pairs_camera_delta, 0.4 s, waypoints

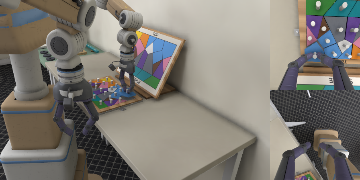R -150 105 610, -2 89 46, -100 2 -8, 23, tips 0 -20 146, 0 20 146. L -37 -2 1052, -2 89 46, -62 -37 70, 6, tips 0 11 146, 0 -11 146. Base. Camera 528, 2 -89 -45

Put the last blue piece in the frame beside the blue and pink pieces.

R: rotation rx=-0.1 ry=+0.0 rz=+0.0 thumb thumb_x=+0 thumb_y=+0 thumb_z=+0 index index_x=+0 index_y=+0 index_z=+0 | L: position x=+0 y=+2 z=+1 rotation rx=+0.0 ry=+0.2 rz=+0.0 grip=-6 thumb thumb_x=+0 thumb_y=-3 thumb_z=-1 index index_x=+0 index_y=+5 index_z=-2 | base forward=+0 left=+0 turn_left=+0.0
